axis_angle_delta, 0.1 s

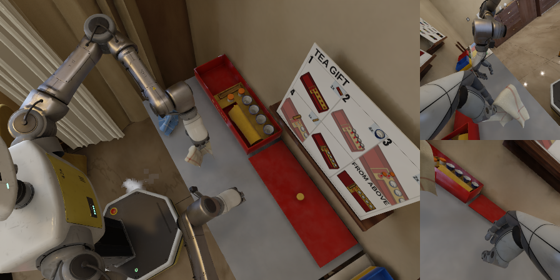R 544 -211 112, 0 1 -100, 100 1 0, 24, tips 15 31 134, 25 71 135, 6 71 135, -12 71 132. L 536 20 215, 0 1 -100, -4 100 1, 0, tips 17 -43 133, 18 -59 134, 7 -49 68, -11 -47 60. Base. Camera 443 -373 1169, 14 37 -92, 88 -48 -6

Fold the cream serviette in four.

right position: 0.1 0.6 0.1; rotation: -0.98 0.20 0.04 0.4; gripper: 2.5; thumb: 0.0 0.0 0.0; index: 0.0 0.0 0.0; middle: 0.0 0.0 0.0
left position: 0.2 0.6 -0.1; rotation: -0.95 0.29 0.14 0.4; thumb: 0.1 -1.3 -0.5; index: 0.2 1.2 -0.5; middle: 0.0 0.0 0.0; ring: 0.0 0.0 0.0
base: 0.9 4.4 0.0
